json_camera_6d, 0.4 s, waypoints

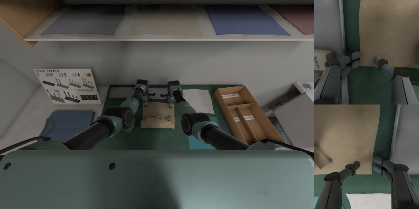R 106 -7 894, -1 49 87, -1 -87 49, 30, tips 0 -24 146, 12 23 147, -12 24 147. L -93 -15 900, 1 49 87, 1 87 -49, 30, tips 0 24 146, 12 -23 147, -12 -23 146. Base. Head 0 60. Camera 801, 0 -49 -87
{"right": {"position": [0.106, -0.007, 0.894], "rotation": [-1.000, 0.000, -0.011, -0.005, -0.871, 0.492], "gripper": 0.030, "thumb": [0.000, -0.024, 0.146], "index": [0.012, 0.023, 0.147], "middle": [-0.012, 0.024, 0.147]}, "left": {"position": [-0.093, -0.015, 0.900], "rotation": [1.000, -0.012, -0.009, 0.006, 0.870, -0.494], "gripper": 0.030, "thumb": [0.000, 0.024, 0.146], "index": [0.012, -0.023, 0.147], "middle": [-0.012, -0.023, 0.146]}, "base": [0.000, 0.000, 0.000], "head": [0.000, 1.052]}

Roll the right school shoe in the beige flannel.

{"right": {"position": [0.107, -0.001, 0.900], "rotation": [-1.000, 0.004, -0.004, -0.005, -0.870, 0.492], "gripper": 0.030, "thumb": [0.000, -0.024, 0.146], "index": [0.012, 0.023, 0.147], "middle": [-0.012, 0.024, 0.147]}, "left": {"position": [-0.092, -0.013, 0.907], "rotation": [1.000, -0.008, 0.000, 0.007, 0.869, -0.495], "gripper": 0.030, "thumb": [0.000, 0.025, 0.145], "index": [0.012, -0.023, 0.147], "middle": [-0.012, -0.024, 0.147]}, "base": [0.000, 0.000, 0.000], "head": [-0.002, 1.052]}
